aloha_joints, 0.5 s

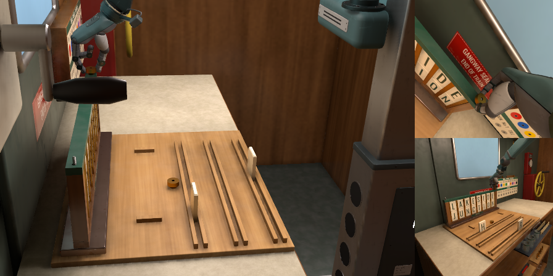R joints -84 71 52 19 -14, 131 762 207, 14 2 -99, -9 100 0, 9, tips 11 30 124, 16 63 124, 6 44 69. Torso joints 866. Base. Camera -1088 667 597, 89 -15 -43, -15 -99 3
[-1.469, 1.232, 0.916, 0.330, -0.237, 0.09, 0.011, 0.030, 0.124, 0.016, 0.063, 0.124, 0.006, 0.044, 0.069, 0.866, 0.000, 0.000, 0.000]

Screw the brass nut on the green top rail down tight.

[-1.441, 1.212, 0.975, 0.282, 0.293, 0.00, 0.020, 0.053, 0.116, 0.018, 0.045, 0.118, 0.006, 0.044, 0.065, 0.866, 0.000, 0.000, 0.000]
